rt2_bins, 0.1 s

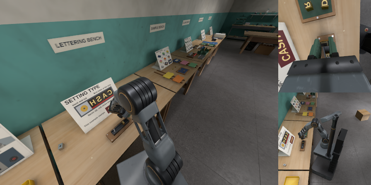R 462 27 110, 19 -45 -87, -92 -38 0, 24. Base. Camera 16 132 731, 68 -31 -66, -42 -91 0

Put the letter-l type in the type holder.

0 125 134 124 128 128 130 214 128 128 128
